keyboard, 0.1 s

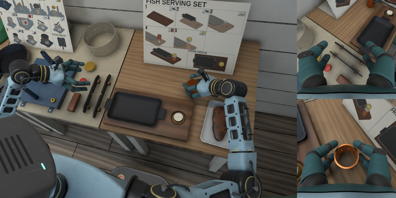R 65 814 461, -57 63 52, 68 1 74, 32, tips 19 -26 130, 19 22 129, -19 34 131, -19 -35 131. L -376 708 472, 69 67 27, 37 0 -93, 84, tips 19 50 131, 19 -50 131, -19 -50 131, -19 51 131. Base. Camera 872, -13 89 44, 99 14 0

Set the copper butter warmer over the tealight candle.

R> r11 i1 x1
